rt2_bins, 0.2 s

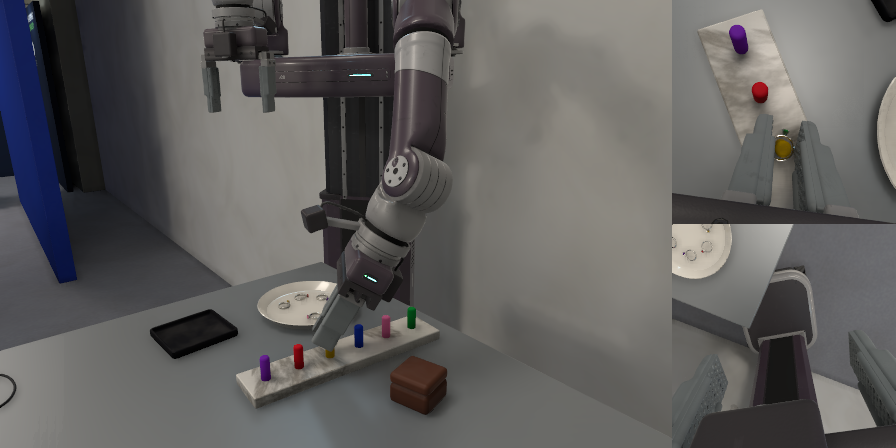R 340 -87 314, 0 0 -100, 0 -100 0, 94. L 589 150 49, 17 -47 -87, -94 -34 0, 19. Camera 1125 357 366, -90 -32 -29, -33 94 -3

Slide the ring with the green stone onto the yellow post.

0 128 128 128 128 128 128 0 128 127 124 128 128 128 226
